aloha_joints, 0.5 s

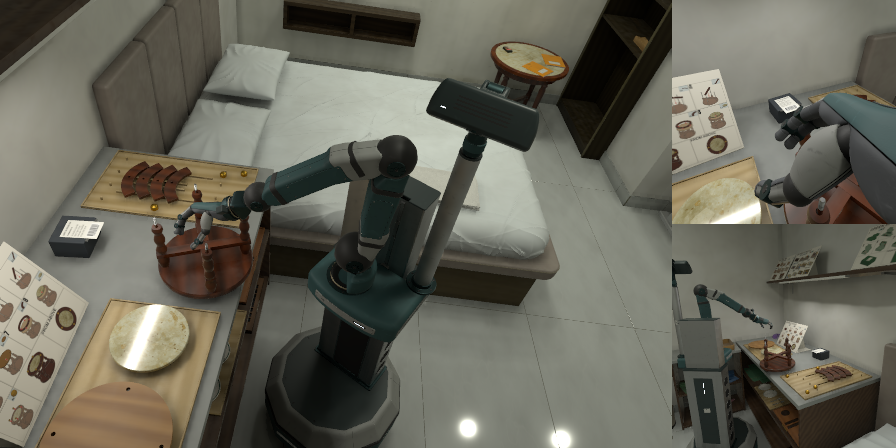R joints 57 -14 139 1 57, 340 -356 1096, 67 -10 -73, -15 -99 0, 51, tips 15 14 124, 24 79 125, 7 80 125. Torso joints 591. Base. Camera 849 390 2048, -61 -36 -71, -60 80 11
[0.987, -0.245, 2.429, 0.016, 0.999, 0.53, 0.015, 0.014, 0.124, 0.024, 0.079, 0.125, 0.007, 0.080, 0.125, 0.591, 0.000, 0.000, 0.000]

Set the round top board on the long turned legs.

[0.991, -0.247, 2.430, 0.015, 0.998, 0.52, 0.015, 0.014, 0.124, 0.024, 0.079, 0.125, 0.007, 0.080, 0.125, 0.591, 0.053, 0.000, 0.016]
